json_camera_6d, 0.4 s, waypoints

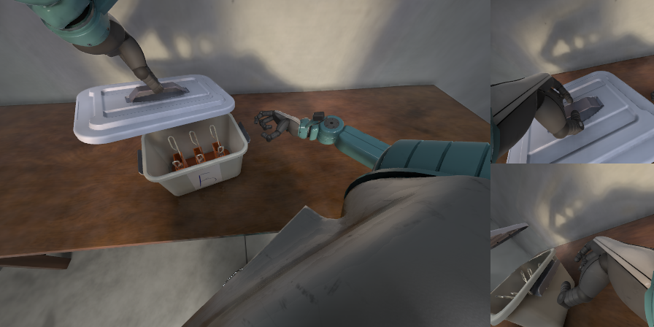R 40 -113 542, -92 39 -2, -33 -76 55, 32, tips 16 14 109, 15 79 109, 6 44 74. L -179 -157 340, 30 48 82, 54 62 -56, 11, tips 17 -29 107, 17 -64 109, 6 -45 63. Base. Head -40 54. Camera 491, 0 -58 -81
{"right": {"position": [0.040, -0.113, 0.542], "rotation": [-0.200, -0.513, -0.835, -0.335, -0.765, 0.551], "gripper": 0.032, "thumb": [0.016, 0.014, 0.109], "index": [0.015, 0.079, 0.109], "middle": [0.006, 0.044, 0.074]}, "left": {"position": [-0.179, -0.157, 0.340], "rotation": [0.785, -0.616, 0.074, 0.543, 0.625, -0.560], "gripper": 0.011, "thumb": [0.017, -0.029, 0.107], "index": [0.017, -0.064, 0.109], "middle": [0.006, -0.045, 0.063]}, "base": [0.000, 0.000, 0.000], "head": [-0.706, 0.947]}

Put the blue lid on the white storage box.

{"right": {"position": [0.040, -0.112, 0.544], "rotation": [-0.204, -0.512, -0.834, -0.333, -0.765, 0.551], "gripper": 0.032, "thumb": [0.016, 0.014, 0.109], "index": [0.016, 0.079, 0.110], "middle": [0.006, 0.044, 0.074]}, "left": {"position": [-0.161, -0.134, 0.374], "rotation": [0.903, -0.424, 0.065, 0.388, 0.744, -0.544], "gripper": 0.000, "thumb": [0.016, -0.032, 0.105], "index": [0.019, -0.056, 0.105], "middle": [0.006, -0.045, 0.063]}, "base": [0.000, 0.000, 0.000], "head": [-0.705, 0.947]}
